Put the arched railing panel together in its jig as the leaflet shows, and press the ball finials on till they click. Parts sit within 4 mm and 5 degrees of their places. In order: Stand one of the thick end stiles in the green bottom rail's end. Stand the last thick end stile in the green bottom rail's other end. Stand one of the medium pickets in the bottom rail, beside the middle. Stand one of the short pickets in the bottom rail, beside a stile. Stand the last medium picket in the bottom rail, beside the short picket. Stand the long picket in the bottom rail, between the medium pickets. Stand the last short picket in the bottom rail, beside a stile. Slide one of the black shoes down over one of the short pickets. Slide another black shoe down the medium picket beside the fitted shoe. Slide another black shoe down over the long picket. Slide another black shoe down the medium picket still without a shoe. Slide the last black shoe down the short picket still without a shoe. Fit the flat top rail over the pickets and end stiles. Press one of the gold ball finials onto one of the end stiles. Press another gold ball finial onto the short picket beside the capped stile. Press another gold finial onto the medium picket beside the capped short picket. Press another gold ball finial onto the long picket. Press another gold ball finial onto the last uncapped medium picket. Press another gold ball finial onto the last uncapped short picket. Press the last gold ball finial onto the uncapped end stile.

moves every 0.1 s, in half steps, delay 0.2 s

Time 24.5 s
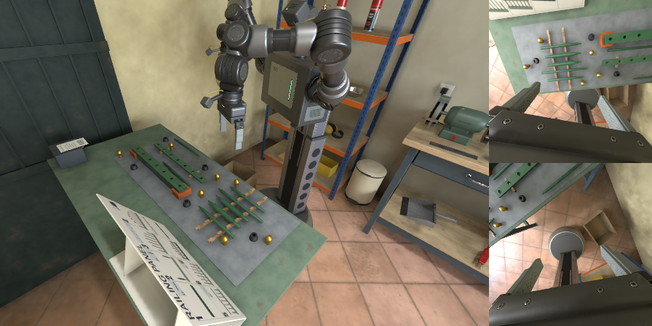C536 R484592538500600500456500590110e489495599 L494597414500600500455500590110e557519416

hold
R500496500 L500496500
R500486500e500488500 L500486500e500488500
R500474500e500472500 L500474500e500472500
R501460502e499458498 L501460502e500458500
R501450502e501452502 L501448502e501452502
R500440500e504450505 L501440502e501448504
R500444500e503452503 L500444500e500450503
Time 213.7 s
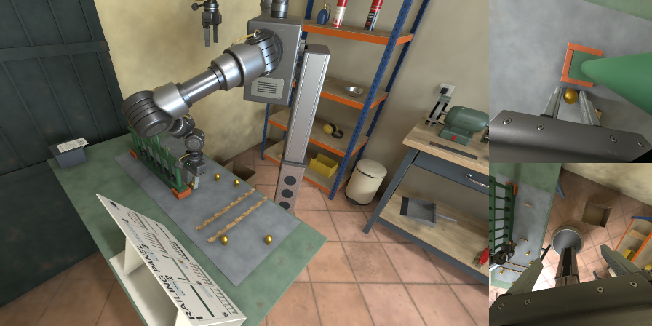C536 R465552555500600500521500598110e507455600 L454670436490599489428500569025e439569394

hold
L501480502
L501458504500498500500
L495432512500490500500
L489416523502480499500
L480404538504464499500
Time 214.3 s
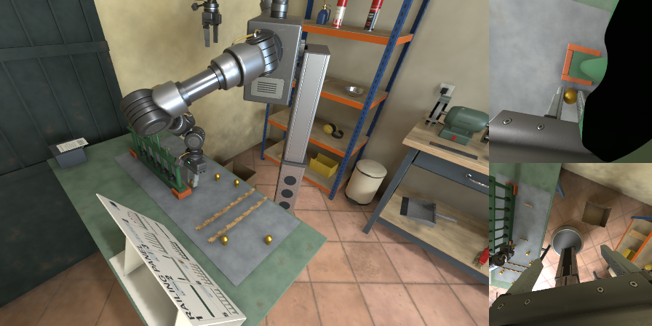C536 R465552555500600500521500598110e507455600 L454667436490599490428500569024e438567394

L473402551504450499500e449410558
L468406557504442499500e451396572
L463406561504438499500e459392562
L463408564505436496500e474402552
L463410564505436496500e486410544
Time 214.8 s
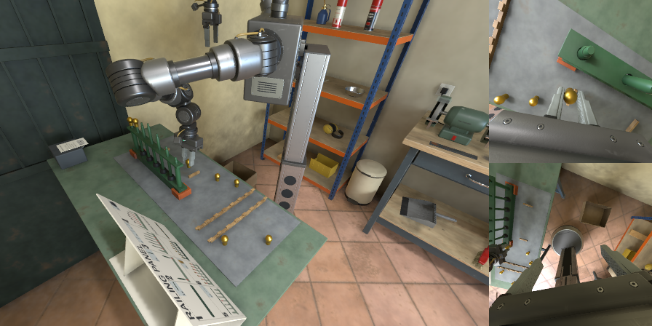C536 R465552555500600500521500598110e507455600 L450647444493599490412498548024e429548404

L462410563503434497500e492412542
L459412562503432497500e499402544
L453414562503430497500e505406539
L448416562502428496500e508420530
L440420556500424497500
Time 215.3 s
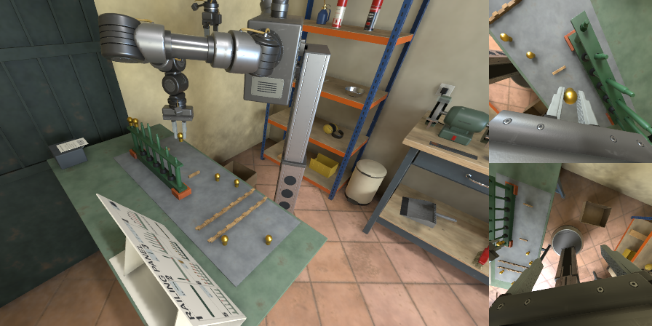C536 R465552555500600500521500598110e507455600 L441625459499600492400499495024e425525416

L430426548499424496500
L418440534499422496500
L408454522496424495500e504466523
L399476503495428497500e501474528
L394492492495434497500e497492527
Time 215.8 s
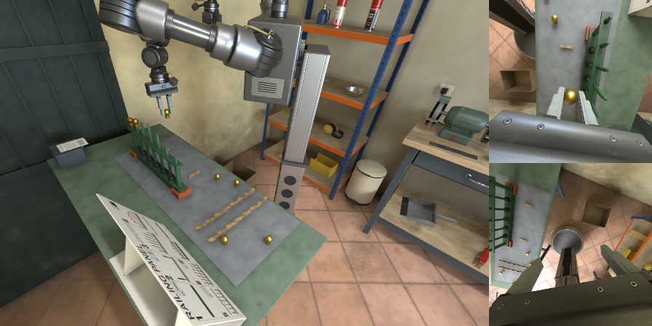C536 R465552555500600500521500598110e507455600 L424604473508600494426502432024e426511421

L403508486495442497500
L419518486496454498500
L451528490497472500500
L479532494
L499524498
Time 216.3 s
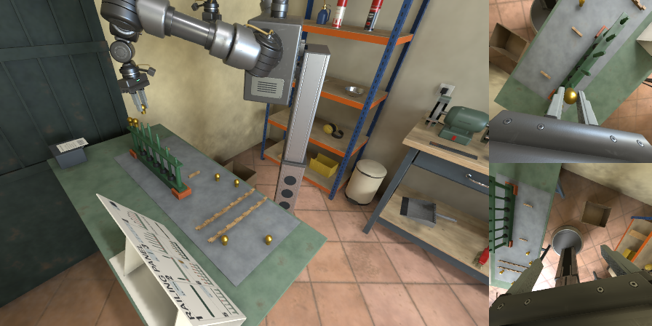C536 R465552555500600500521500598110e507455600 L401602472515599496471501404024e425510428

L503510500
hold
hold
hold
L500504500
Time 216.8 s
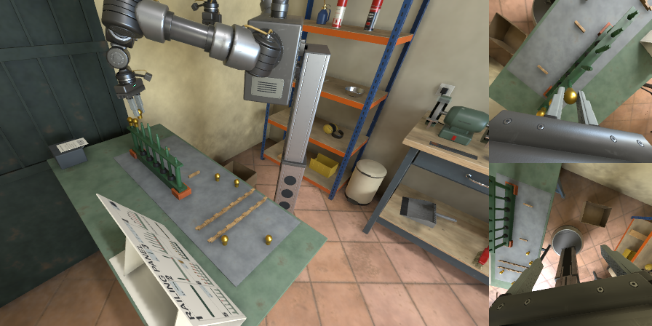C536 R465552555500600500521500598110e507455600 L399607472514599497476500403024e424514429

L502508499
L502510499
L500510500
L500512500
L500512500
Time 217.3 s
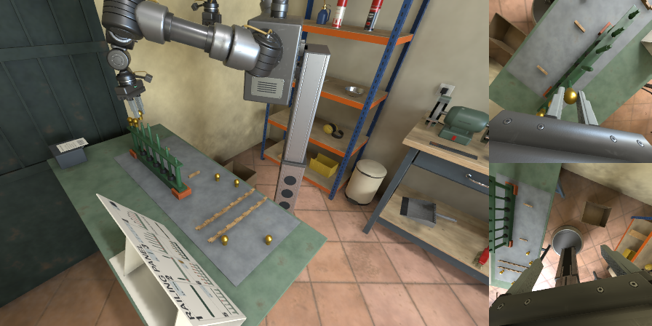C536 R465552555500600500521500598110e507455600 L399608471514599497476500403024e424515429

L500512500
L500512500
L500514500
L501512502
L501512502
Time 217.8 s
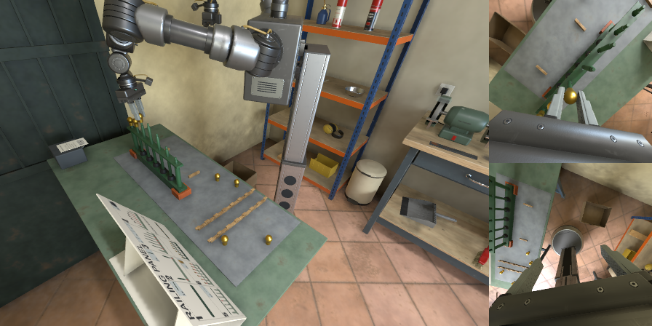C536 R465552555500600500521500598110e507455600 L399611471514599497476500403024e423517429

L500512500
L502512499
L502512499
L500512500
L500514500
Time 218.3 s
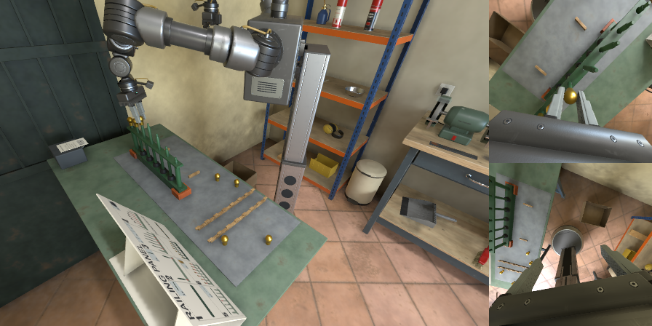C536 R465552555500600500521500598110e507455600 L399614472514599497476500403024e423519429

L500516500
L500522500
L499524498
L496502498
L497502497
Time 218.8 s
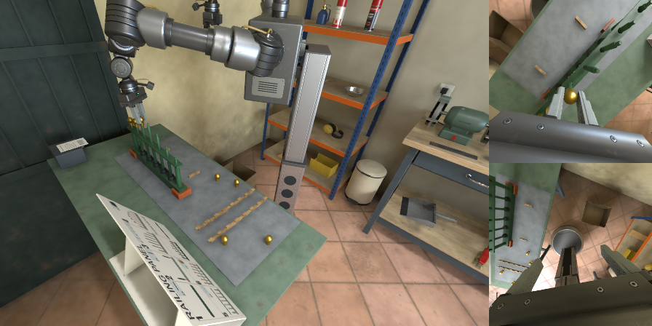C536 R466552555500600500521500598110e507455600 L399615472514599496476500403024e422520430

hold
hold
hold
hold
hold
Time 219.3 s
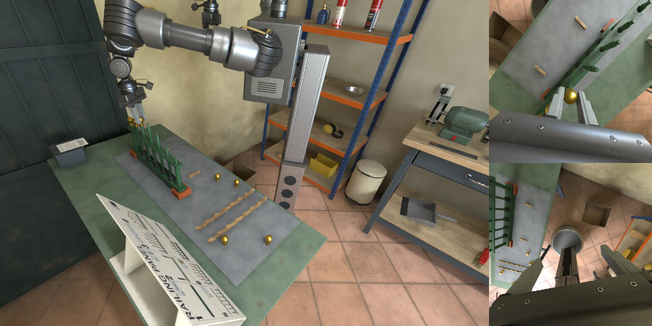C536 R465552555500600500521500598110e507455600 L398615471515599497476500403024e423520430

L499502498500500500514
hold
hold
hold
hold
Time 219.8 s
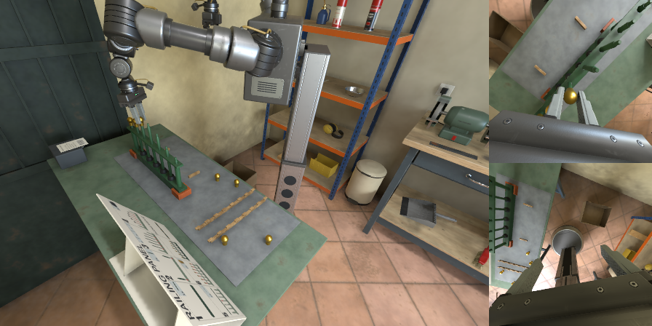C536 R465552555500600500521500598110e507455600 L399615471514599496476500403032e423520430

L501486502
L498466501
L513446497
L539436490500500497500
L572450482499500496500
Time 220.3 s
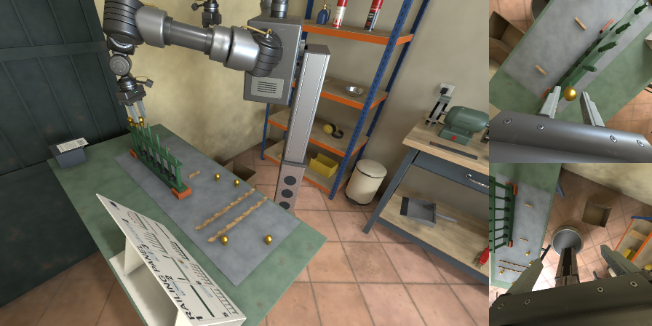C536 R465552555500600500521500598110e507455600 L398612471514599496476500403038e423518429

L600478474498500494500
L612512471498500494500
L612538471499500493503e508522448
L608556472499500493500e504532459
L604564473499500493500
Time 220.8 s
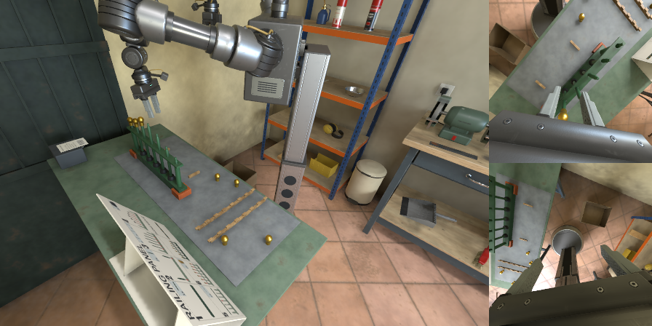C536 R465552555500600500521500598110e507455600 L419606466517598495476500403038e427513418

L602570474499500493500
L599572477499500493500
L597574477
L595578475498500494500
L592578475499500493500e496570501
